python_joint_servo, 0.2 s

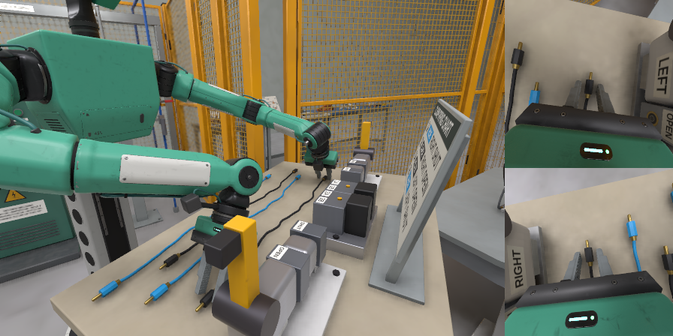R joints 73 24 -95 78 -119 102 150, 638 -220 20, -3 -52 -86, -100 6 0, 30. L joints 60 41 -71 74 -139 96 117, 679 440 21, 3 52 -86, 100 -7 -1, 30. Torso joints 675. Camera 884 -474 352, -48 83 -30, 87 49 -5
right.servo_j([1.271, 0.427, -1.664, 1.362, -2.073, 1.776, 2.621])
right.gripper.move(0.030)
left.servo_j([1.041, 0.721, -1.243, 1.289, -2.421, 1.677, 2.038])
left.gripper.move(0.030)
torso.move(0.675)

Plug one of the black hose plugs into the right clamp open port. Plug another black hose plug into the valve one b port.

right.servo_j([1.265, 0.427, -1.665, 1.358, -2.076, 1.767, 2.620])
left.servo_j([1.036, 0.720, -1.244, 1.285, -2.423, 1.668, 2.040])
